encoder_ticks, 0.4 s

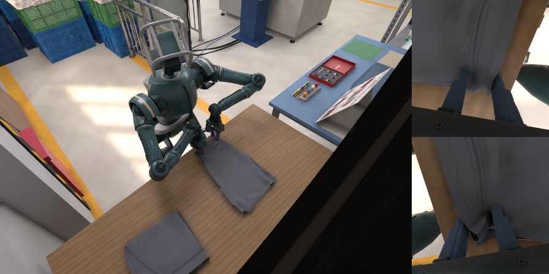R joints 68 28 -97 135 59 -88 18, 254 -48 816, 7 8 -99, 100 -1 7, 31. L joints 82 36 -111 140 60 -75 19, 250 89 817, 7 -10 -99, -100 0 -7, 32. Torso joints 355. Base. Camera 905 -603 1945, -47 44 -76, 72 69 -5
2823,2367,948,3581,2718,1042,2251,31,2983,2456,787,3645,2732,1197,2265,32,355,0,0,2048

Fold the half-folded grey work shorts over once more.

2821,2372,948,3569,2724,1051,2236,18,2985,2456,789,3633,2745,1202,2252,18,354,0,0,2048
